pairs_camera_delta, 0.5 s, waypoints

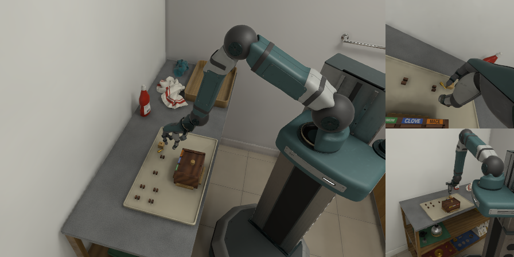R -102 71 1253, -13 78 62, -81 -44 39, 16, tips 15 24 125, 15 67 125, 6 43 74. Base. Camera 1047, 6 -71 -70

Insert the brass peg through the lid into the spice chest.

position x=-50 y=-12 z=+46 rotation rx=-2.6 ry=+2.0 rz=+5.5 grip=-12 thumb thumb_x=+0 thumb_y=+7 thumb_z=-1 index index_x=+0 index_y=-5 index_z=-1 middle middle_x=+0 middle_y=+1 middle_z=+0 | base forward=+0 left=+0 turn_left=+0.0
